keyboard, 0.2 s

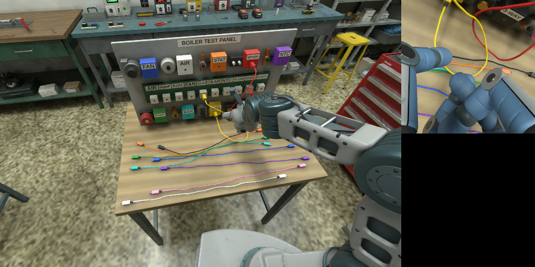R 158 526 516, 0 80 60, 98 13 -16, 6, tips 0 -39 158, -23 0 98, 0 -14 135, -1 0 151. Base. Head 9 50. Camera 697, 0 76 65, 100 0 0

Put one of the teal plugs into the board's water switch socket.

> d20 r3 s5 i1 e8 z4
